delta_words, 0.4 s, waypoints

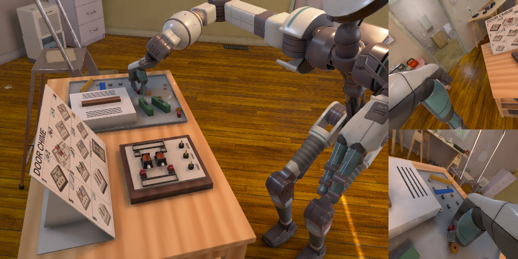R -219 704 1317, 0 100 0, -76 0 64, 8, tips 21 38 153, 23 79 154, 9 54 92. L 325 438 494, 0 100 0, 72 0 70, 119, tips 22 14 152, 30 -130 154, 6 -130 154. Base. Camera 732, 3 57 82, 100 -5 0

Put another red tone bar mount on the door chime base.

R right 0 close 7t500505500i500496500m500500500 B500500500
